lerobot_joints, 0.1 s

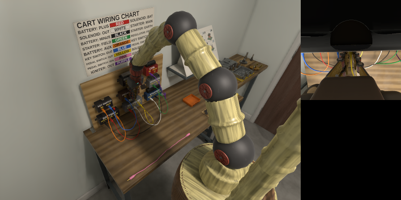R joints 17 34 14 89 2 31 -8, 694 -197 1086, 19 -4 -98, -19 -98 0, 11. Torso joints 402. Camera 45 434 1833, 47 -59 -65, -78 -63 1
{"j1.pos": 17.0, "j2.pos": 34.2, "j3.pos": 14.1, "j4.pos": 88.8, "j5.pos": 2.3, "j6.pos": 31.5, "j7.pos": -8.0, "grip.pos": 9, "t1.pos": 401.8}

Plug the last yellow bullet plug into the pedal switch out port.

{"j1.pos": 17.0, "j2.pos": 34.2, "j3.pos": 14.1, "j4.pos": 88.8, "j5.pos": 2.5, "j6.pos": 31.1, "j7.pos": -8.3, "grip.pos": 0, "t1.pos": 401.9}
